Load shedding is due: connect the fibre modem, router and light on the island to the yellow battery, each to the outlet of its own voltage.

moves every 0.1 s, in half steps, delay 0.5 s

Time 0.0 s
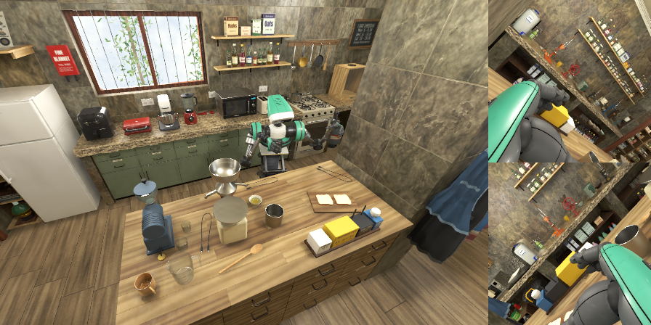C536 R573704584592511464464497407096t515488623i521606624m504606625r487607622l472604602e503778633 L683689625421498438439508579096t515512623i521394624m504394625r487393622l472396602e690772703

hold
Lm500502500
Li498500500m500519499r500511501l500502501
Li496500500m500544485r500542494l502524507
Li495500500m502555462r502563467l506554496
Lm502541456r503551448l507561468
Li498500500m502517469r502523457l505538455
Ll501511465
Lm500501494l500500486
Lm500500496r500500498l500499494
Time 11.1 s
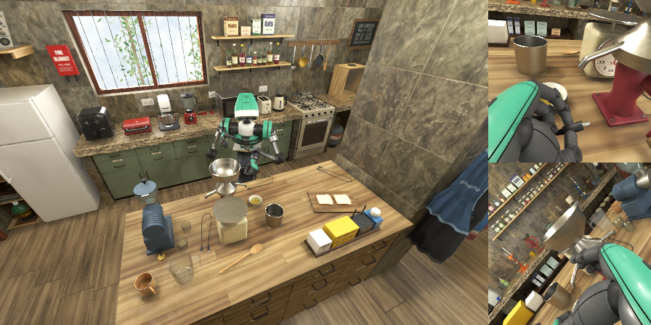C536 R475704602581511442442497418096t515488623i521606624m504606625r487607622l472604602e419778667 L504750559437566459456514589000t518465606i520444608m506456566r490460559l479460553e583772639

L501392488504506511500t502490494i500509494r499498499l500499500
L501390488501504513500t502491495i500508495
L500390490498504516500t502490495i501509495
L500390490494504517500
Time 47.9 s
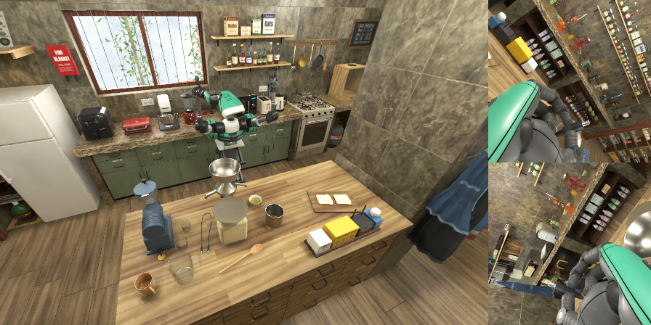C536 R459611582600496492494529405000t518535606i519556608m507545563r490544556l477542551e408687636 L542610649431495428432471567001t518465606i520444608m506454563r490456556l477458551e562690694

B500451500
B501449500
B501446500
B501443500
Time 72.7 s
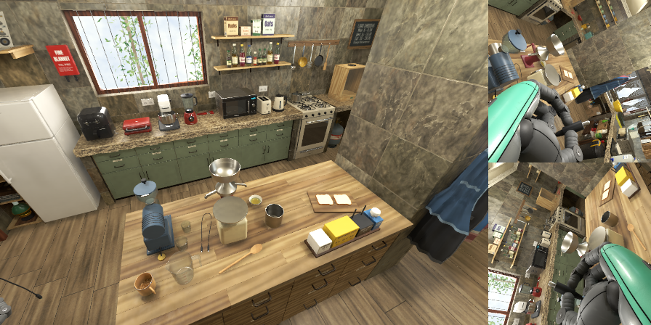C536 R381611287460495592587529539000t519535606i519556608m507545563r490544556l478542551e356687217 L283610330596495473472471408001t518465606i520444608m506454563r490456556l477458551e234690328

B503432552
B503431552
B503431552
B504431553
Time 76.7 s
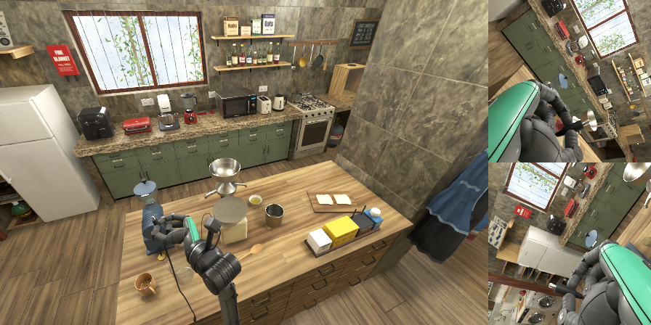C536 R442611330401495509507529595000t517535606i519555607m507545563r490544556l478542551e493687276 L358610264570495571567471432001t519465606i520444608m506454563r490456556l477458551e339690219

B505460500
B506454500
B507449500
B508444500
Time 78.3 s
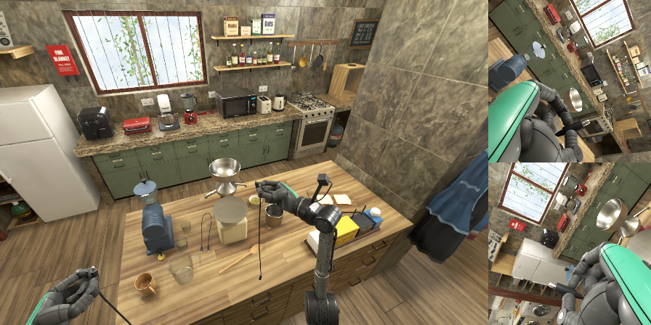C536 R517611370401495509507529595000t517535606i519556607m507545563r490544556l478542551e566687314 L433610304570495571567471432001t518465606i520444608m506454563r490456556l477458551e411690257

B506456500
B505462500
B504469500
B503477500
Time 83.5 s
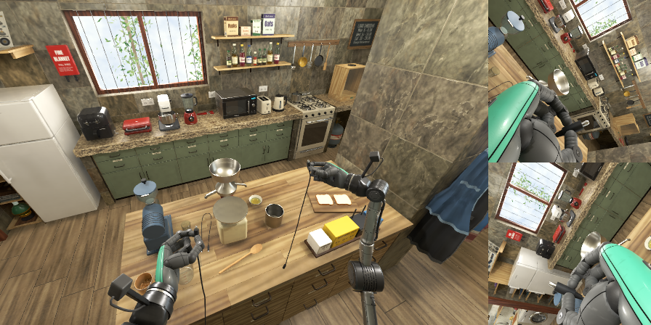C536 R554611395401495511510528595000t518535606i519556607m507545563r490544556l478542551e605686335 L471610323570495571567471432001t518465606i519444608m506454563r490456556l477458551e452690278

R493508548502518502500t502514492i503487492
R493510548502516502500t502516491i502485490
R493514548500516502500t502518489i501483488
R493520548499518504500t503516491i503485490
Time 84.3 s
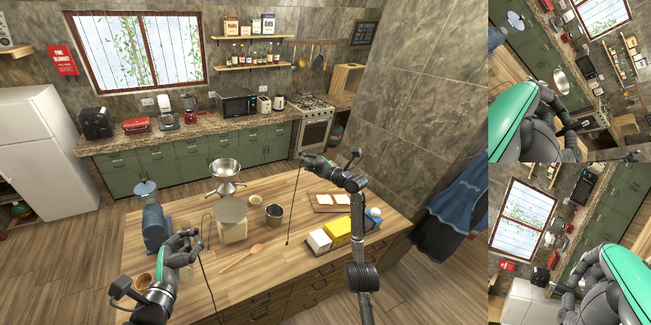C536 R552615417406492532529528592000t518535606i519556608m507545563r490544556l478542551e600685333 L471610323570495571567471432001t518465606i519444608m506454563r490456556l477458551e452690278

R544580485489524504500t501509495i501490494e556584533
R557562474489522504500t501512494i501488493m500500501e557564519
R557544472493518503500t502514492i502487491r499500500
R551534474494514501500t502516491i501485489
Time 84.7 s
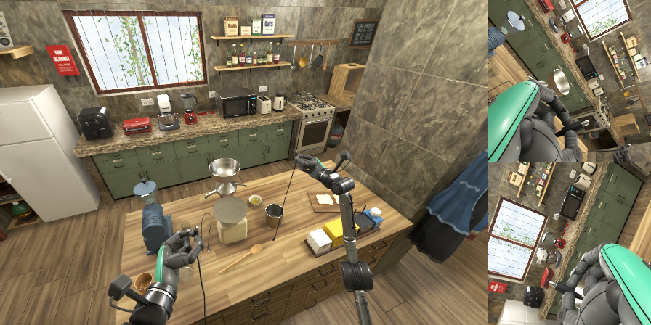C536 R552625424412491546542531586000t518535606i520556608m507545562r490544556l478542551e601695339 L470610323570495571567471432001t518465606i519444608m506454563r490456556l477458551e452690278

R548528476494512499500t503518489i503483488
R550526476496512499500t503519488i504482487
R552524477496512499500
R551524474496512499500
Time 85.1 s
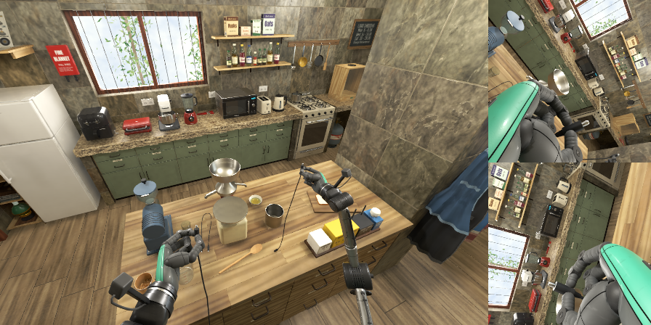C536 R563639421421492561554537575000t518535606i520556608m507546562r490543555l478542551e612709344 L471610323570495571567471432001t518465606i519444608m506454563r490456556l477458551e452690278

R551524474496512499500
R551528474496512499500
R560540470494514499500e553526485
R573552465490516498500e564530477
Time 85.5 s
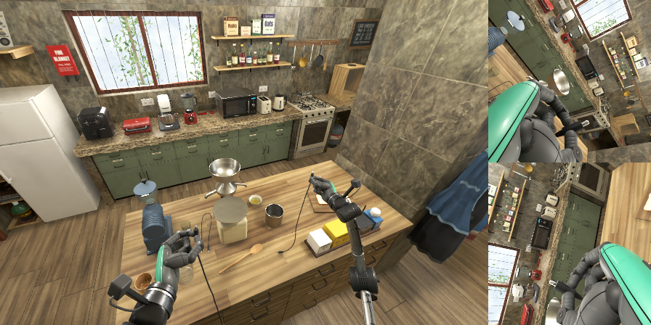C536 R573645416427494568561539569000t519536606i519556608m507546563r489543555l478542551e620715344 L471610323570495571567471432001t518465606i519444608m506454563r490456556l477458551e452690278

R580560462488514497500
R580566462486512497500
R575574466484510497500
R571578469482506496500
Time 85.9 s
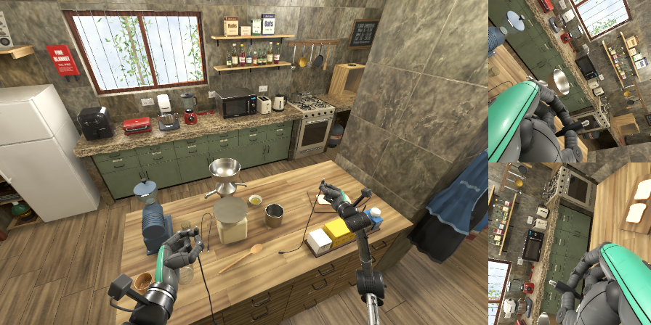C536 R584652410434497575567541562000t519536606i519556608m507546563r489543555l478542551e629721342 L471610323570495571567471432001t518465606i519444608m506454563r490456556l477458551e452690278

R566584472480504498500e575534439
R561590473476500499500
R552594477473498502500
R543598481470494504500e530548456
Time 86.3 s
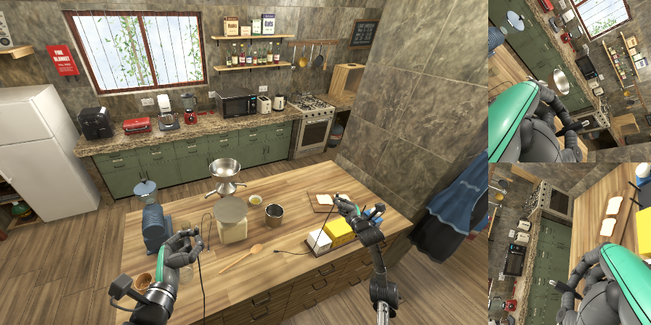C536 R601666403441504581574545551000t519536606i519556608m507546563r489543555l478542551e643729334 L471610323570495571567471432001t518465606i519444608m506454563r490456556l477458551e452690278

R532606487468490507500
R524610493465488509500e498564481
R516612500464486506500e509546469
R512612501467486503500e509540467
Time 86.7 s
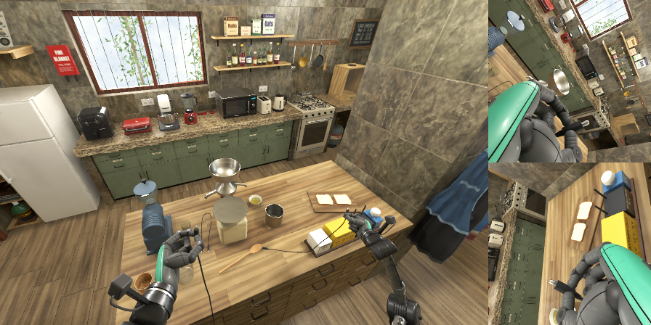C536 R615688396442519579574553542000t519536606i519556608m507546563r489543555l478542551e658736321 L471610323570495571567471432001t518465606i519444608m506454563r490456556l477458551e452690278

R506610501476486497500e496552472
R502612502483486492500e487564475
R499612506488486491500e486560470
R496612507486486489500e487554468
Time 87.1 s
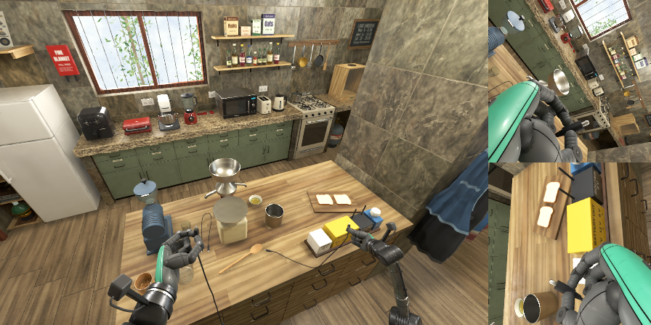C536 R618708394434531569567565535000t519536606i519556608m507546563r489543555l478542551e659749315 L471610324570495571567471432001t518465606i519444608m506454563r490456556l477458551e452691278

R497610505484484490500e490540473
R497610505479482491500
R497612505473480492500
R499610506471480492500
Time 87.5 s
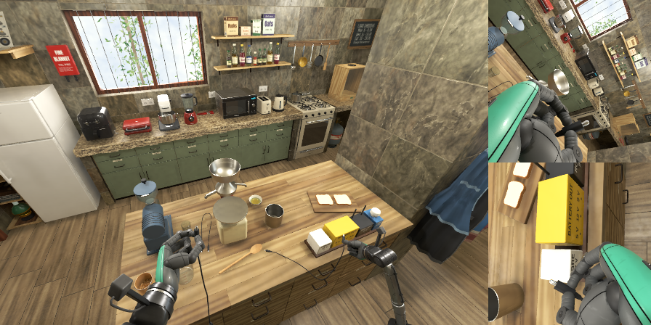C536 R619735394428543555566567533000t519536606i519556608m507546563r489543555l478542551e657761309 L471610323570495571567471432001t518465606i519444608m506454563r490456556l477458551e452690278

R499610506471480492500
R497606505471482492500t501519489i504481486
R497582503477486493500
R500554502485490495500
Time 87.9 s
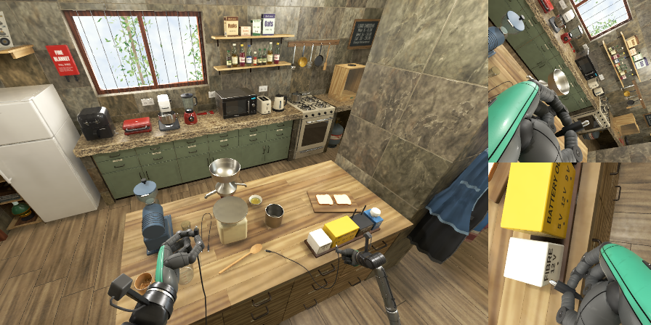C536 R618756395425553540566568532000t519536606i519556608m507546563r489543555l478542551e655768304 L471610323570495571567471432001t518465606i519444608m506454563r490456556l477458551e452690278

R500526500
R500508500t501515492i503484489m500500499
Rt500510495i502488492r500500499l500501499
Rt500507496i502491494
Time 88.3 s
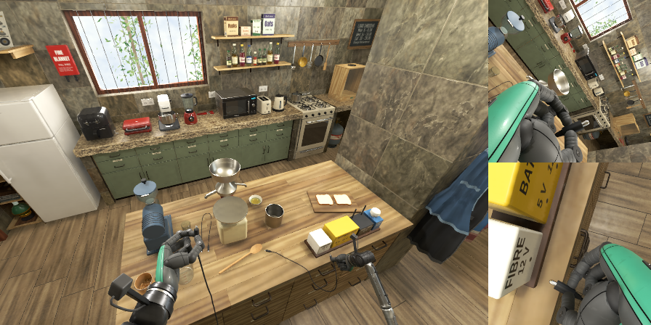C536 R618778395424563518565571527000t519536606i519556608m507546563r489543555l478542551e655768305 L471610323570495571567471432001t518465606i519444608m506454563r490456556l477458551e452690278

hold
Rr500500501l501500501
hold
hold
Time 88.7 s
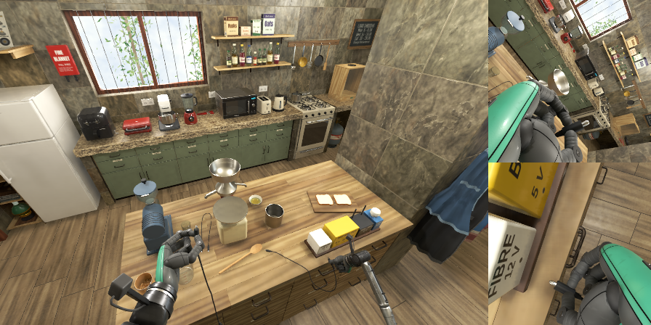C536 R618781395425564515566571526000t518535606i521556608m507546562r489543555l478542550e655768305 L471610323570495571567471432001t518465606i519444608m506454563r490456556l477458551e452690278

hold
hold
hold
hold
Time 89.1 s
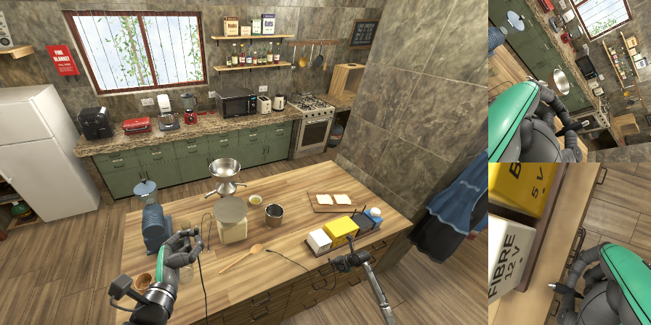C536 R618781395425564515566571526001t518535606i521555608m507546562r490543556l478542551e655768305 L471610323570495571567471432001t518465606i519444608m506454563r490456556l477458551e452690278

hold
hold
hold
hold
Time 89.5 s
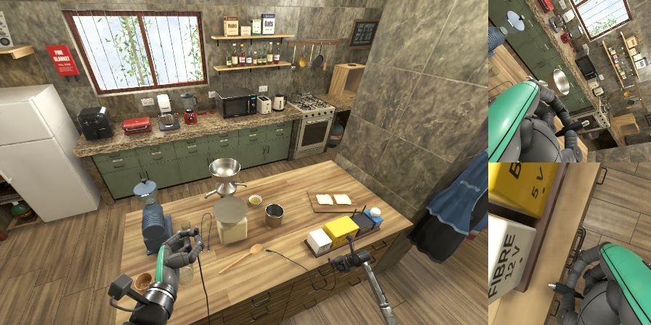C536 R618781395425564515566571526001t518535606i521555608m507546562r490543556l478542551e655768305 L471610323570495571567471432001t518465606i519444608m506454563r490456556l477458551e452690278

hold
Rt502509496m500500501
hold
hold
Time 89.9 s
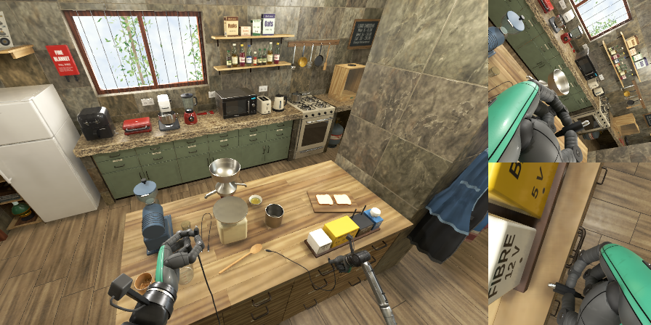C536 R618781395425564515566571526001t518535606i521556608m507546562r490543556l478542551e655768305 L471610323570495571567471432001t518465606i519444608m506454563r490456556l477458551e452690278

hold
hold
hold
hold
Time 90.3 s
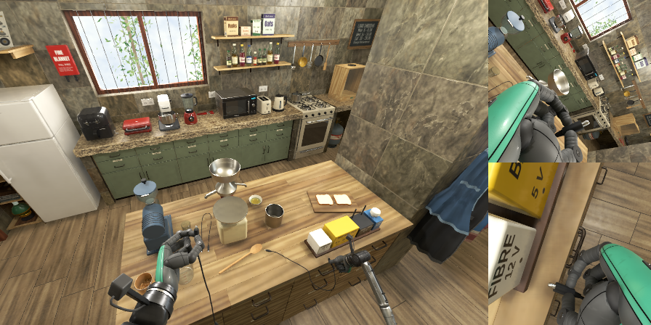C536 R618781395425564515566571526001t518535606i521555607m507546563r490543556l478542551e655768305 L471610323570495571567471432001t518465606i519444608m506454563r490456556l477458551e452690278

hold
hold
hold
hold
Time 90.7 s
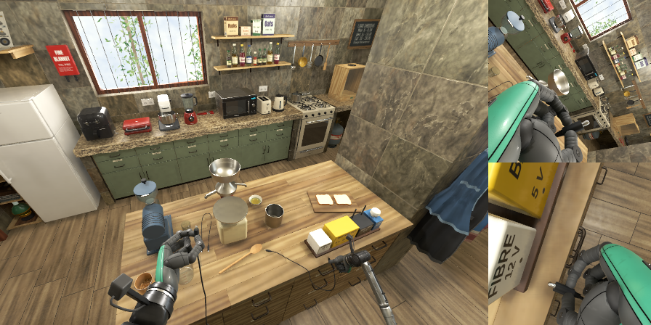C536 R618781395425564515566571526001t518535606i521555607m507546563r490543556l478542551e655768305 L471610323570495571567471432001t518465606i519444608m506454563r490456556l477458551e452690278

hold
hold
Lt499492496
hold
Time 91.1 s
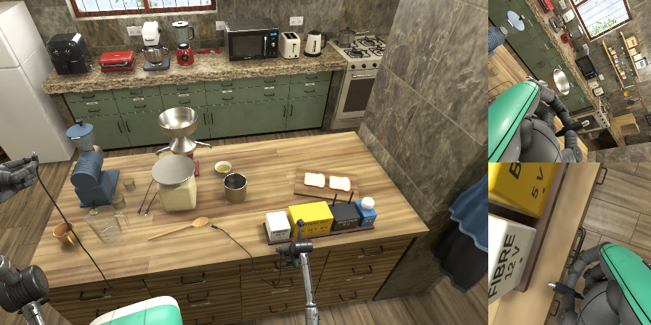C542 R536783412430564531570571511001t518535606i521555607m507546563r490543556l478542551e552770316 L377612375584495554551471419001t518465606i519444608m506454563r490456556l477458551e348693335

hold
Rt503509495
hold
hold
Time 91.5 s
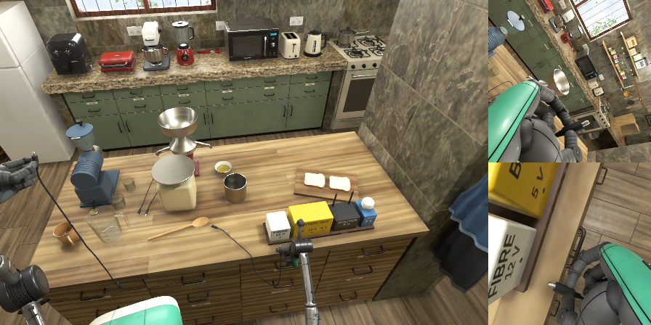C542 R536783412430564531570571511001t518535606i521556608m507546563r490543556l478542551e552770316 L377612375584495554551471419001t517465606i519444608m506454563r490456556l477458551e348693335

hold
hold
hold
hold
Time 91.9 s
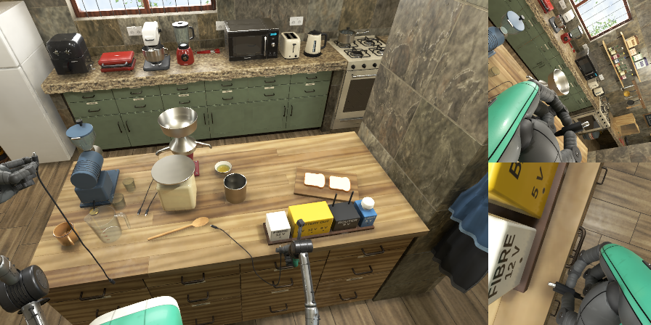C542 R536783412430564531570571511001t519535606i521556608m507546563r490543556l478542551e552770316 L377612375584495554551471419001t517465606i519444608m506454563r490456556l477458551e348693335

hold
hold
hold
hold
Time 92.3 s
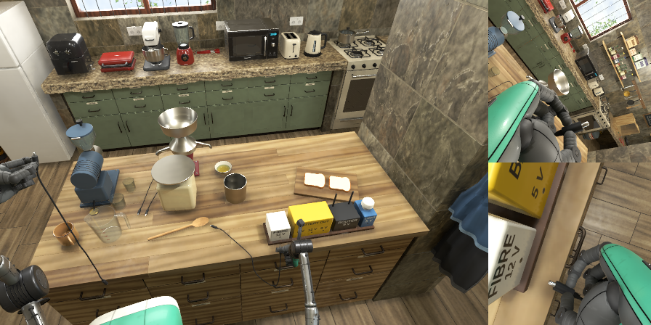C542 R536783412430564531570571511001t520535606i521555607m507546563r490543556l478542551e552770316 L377612375584495554551471419001t516465606i519444607m506454563r490456556l477458551e348693335

hold
hold
hold
hold
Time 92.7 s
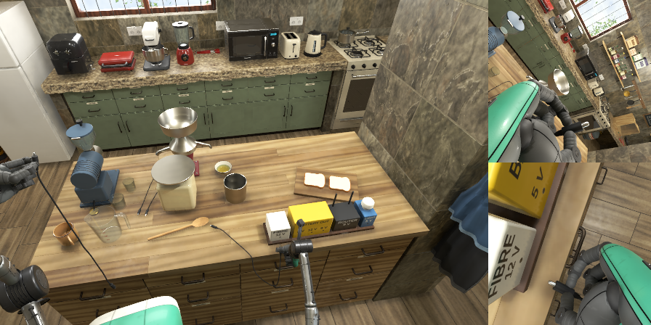C542 R536783412430564531570571511001t520535606i521555607m507546563r490543556l478542551e552770316 L377612375584495554551471419001t516465606i519445607m506454563r490456556l477458551e348693335

hold
hold
hold
Lt502491495
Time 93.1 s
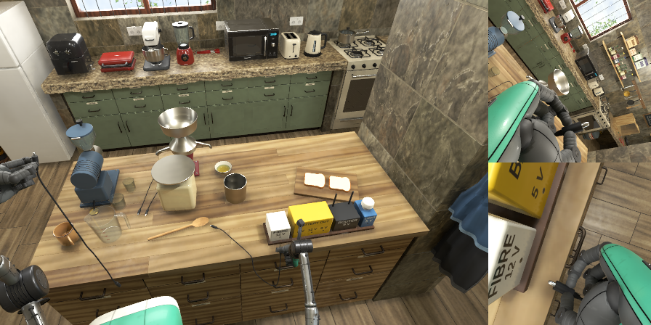C542 R536783412430564531570571511001t520535606i521555607m507546563r490543556l478542551e552770316 L377612375584495554551471419001t516465606i519445607m506454563r490456556l477458551e348693335

hold
hold
hold
hold
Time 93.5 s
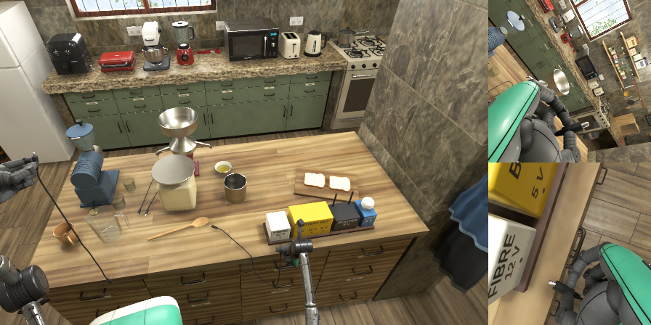C542 R536783412430564531570571511001t520535606i521555607m507546563r490543556l478542551e552770316 L377612375584495554551471419001t516465606i519445607m506454563r490456556l477458551e348693335

hold
hold
hold
hold
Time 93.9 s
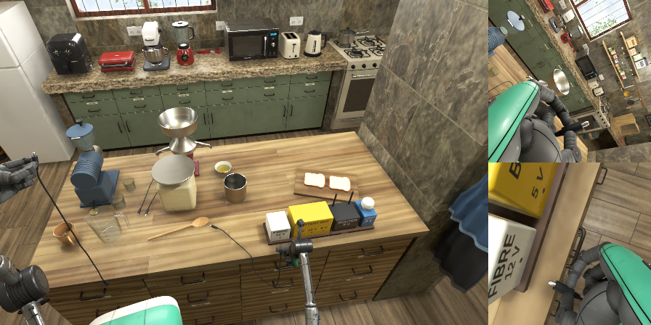C542 R536783412430564531570571511001t520535606i521555607m507546563r490543556l478542551e552770316 L377612375584495554551471419001t517465606i519445607m506454563r490456556l477458551e348693335

hold
hold
hold
hold
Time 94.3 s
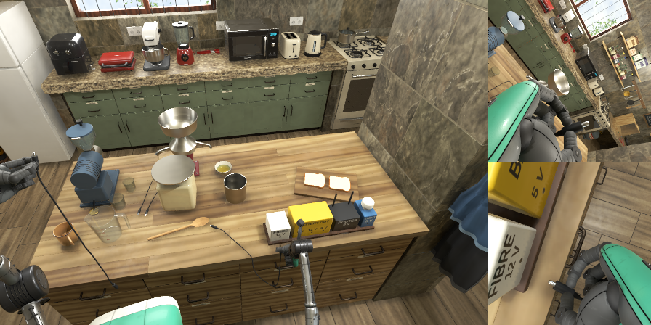C542 R536783412430564531570571511001t520535606i521555607m507546563r490543556l478542551e552770316 L377612375584495554551471419001t517465606i519445607m506454563r490456556l477458551e348693335

hold
Ri499492496
hold
hold
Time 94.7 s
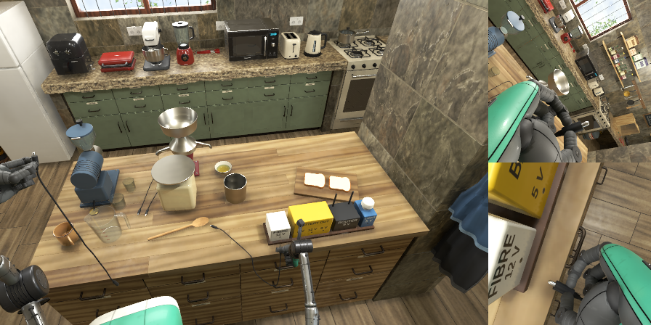C542 R536783412430564531570571511001t520535606i521555607m507546563r490543556l478542551e552770316 L377612375584495554551471419001t517465606i519445607m506454563r490456556l477458551e348693335

hold
hold
hold
hold
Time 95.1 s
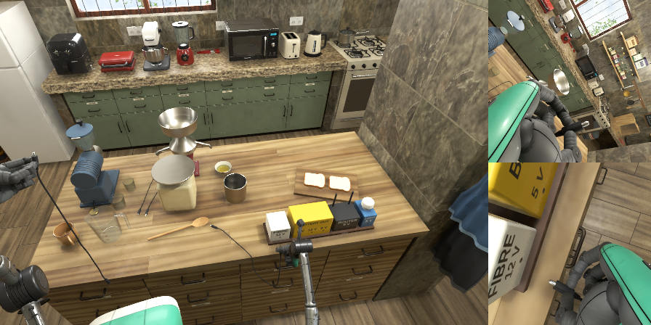C542 R536783412430564531570571511001t520535606i519555607m507546563r490543556l478542551e552770316 L377612375584495554551471419001t517465606i519445607m506454563r490456556l477458551e348693335

hold
Li501508496
hold
hold
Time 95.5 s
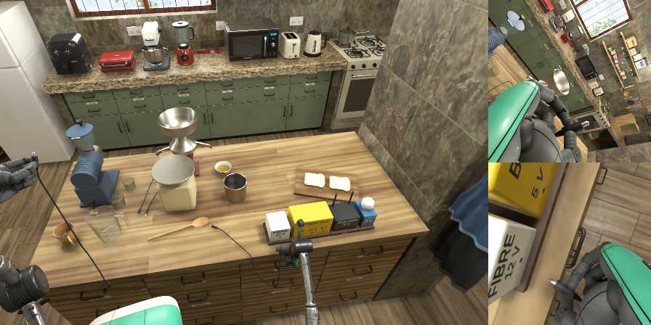C542 R536783412430564531570571511001t520535606i519555607m507546563r490543556l478542551e552770316 L377612375584495554551471419001t517465606i519445607m506454563r490456556l477458551e348693335

R504500508498498500500t500508496i501493496
R506500518496496498500t500507497i501495497
R508500526490492498500t500506497
R510500530484488496500t500505498i501496498
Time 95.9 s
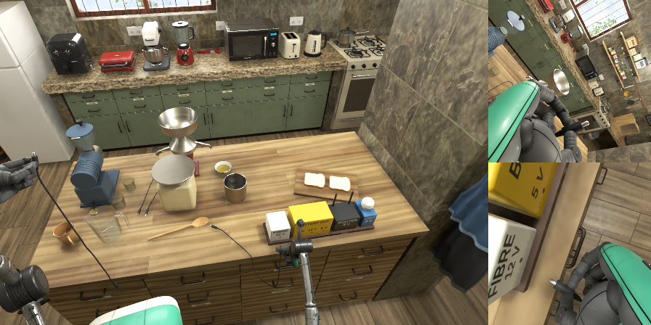C542 R536783412430564531570571511001t520535606i519555608m507546563r490543556l478542551e552770316 L377612375584495554551471419001t517465606i519444607m506454563r490456556l477458551e348693335

R508498532482484496500
R504498530482484496500
R500498524484488496500t500506497i501495497
R498498516490494498500t500504498i500497498
